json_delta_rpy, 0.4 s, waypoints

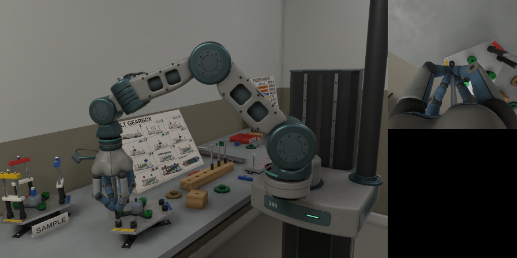R 470 -333 123, 0 0 -100, -99 13 0, 6, tips 0 -13 156, 13 0 157, 0 12 157, -12 0 157. Base. Camera 901 335 492, -74 -64 -22, -65 76 -4

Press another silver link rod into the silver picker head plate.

{"arm": {"position": {"x": 0.0, "y": 0.0, "z": -8.0}, "rotation": {"roll": -0.2, "pitch": 0.2, "yaw": -0.9}, "grip": 0.00, "thumb": {"thumb_x": 0.0, "thumb_y": 25.1, "thumb_z": -17.1}, "index": {"index_x": -41.0, "index_y": 1.0, "index_z": -34.0}, "middle": {"middle_x": 0.0, "middle_y": -40.7, "middle_z": -35.2}, "ring": {"ring_x": 42.0, "ring_y": 1.0, "ring_z": -35.0}}, "base": {"forward": 0.5, "left": 0.0, "turn_left": 0.0}}
